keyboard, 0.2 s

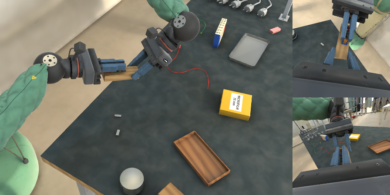R -67 620 700, 93 20 31, 31 0 -95, 7. L -29 654 710, -73 64 -24, -32 0 95, 36. Camera 811, 1 74 68, 100 -2 0

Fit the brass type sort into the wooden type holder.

R> a1 f3 x7 L> x36
